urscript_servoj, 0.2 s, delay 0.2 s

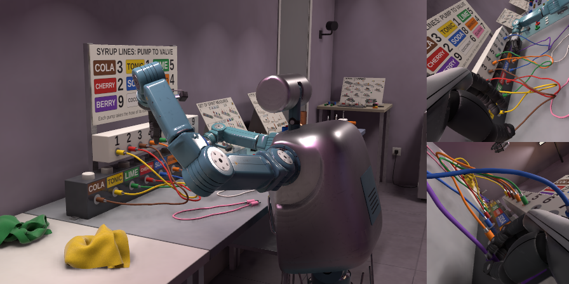R joints 86 44 -54 55 133 -76 -90, 661 -246 61, 27 51 -81, -1 85 53, 11, tips 16 33 124, 24 58 125, 6 60 125. L joints 146 81 -82 95 129 -94 -21, 423 369 288, 9 -17 -98, -58 79 -19, 25, tips 15 -27 124, 24 -67 126, 6 -67 125. Torso joints 153. Base. Camera -332 1512 520, 44 -88 -18, -89 -45 0
servoj([1.5083, 0.7692, -0.9452, 0.9668, 2.3257, -1.3332, -1.5668]) # right
rq_move(226) # right
set_thumb([0.016, 0.033, 0.124]) # right
set_index([0.024, 0.058, 0.125]) # right
set_middle([0.006, 0.060, 0.125]) # right
servoj([2.5540, 1.4125, -1.4230, 1.6578, 2.2598, -1.6427, -0.3648]) # left
rq_move(188) # left
set_thumb([0.015, -0.027, 0.124]) # left
set_index([0.024, -0.067, 0.126]) # left
set_middle([0.006, -0.067, 0.125]) # left
set_torso([0.153])
set_base([0.000, 0.000, 0.0000])

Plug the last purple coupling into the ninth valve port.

servoj([1.5232, 0.8867, -0.9173, 1.0832, 2.3143, -1.3072, -1.4576]) # right
rq_move(188) # right
set_thumb([0.015, 0.027, 0.125]) # right
set_index([0.024, 0.067, 0.125]) # right
set_middle([0.006, 0.067, 0.126]) # right
servoj([2.5549, 1.4126, -1.4225, 1.6588, 2.2599, -1.6431, -0.3639]) # left
rq_move(189) # left
set_thumb([0.015, -0.026, 0.125]) # left
set_index([0.023, -0.067, 0.126]) # left
set_middle([0.006, -0.066, 0.125]) # left
set_base([0.000, 0.000, 0.0001])
